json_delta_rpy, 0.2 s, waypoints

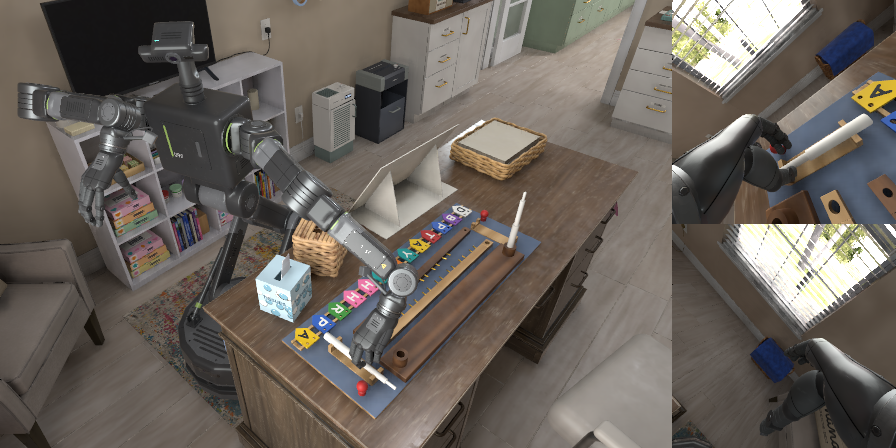R 430 76 1148, 0 0 -100, 100 0 0, 96, tips 15 -12 123, 21 106 124, 4 106 125, -13 107 122, -28 104 102. L 365 716 854, 0 0 -100, -95 31 0, 25, tips 15 -27 125, 24 -67 125, 7 -67 125, -10 -40 66, -22 -39 60. Base. Camera 1047 972 1838, -70 -34 -62, -43 90 -1

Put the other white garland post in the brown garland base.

{"right": {"position": {"x": 0.7, "y": 0.0, "z": -0.2}, "rotation": {"roll": 0.2, "pitch": -0.2, "yaw": 0.0}}, "left": {"position": {"x": 0.1, "y": 0.0, "z": -18.8}, "rotation": {"roll": 0.1, "pitch": -0.1, "yaw": 0.0}, "grip": 0.27, "thumb": {"thumb_x": 0.1, "thumb_y": 0.1, "thumb_z": 0.0}, "ring": {"ring_x": 0.0, "ring_y": 0.0, "ring_z": 0.2}, "little": {"little_x": 0.3, "little_y": 0.0, "little_z": -0.6}}, "base": {"forward": 0.8, "left": -0.2, "turn_left": 0.0}}
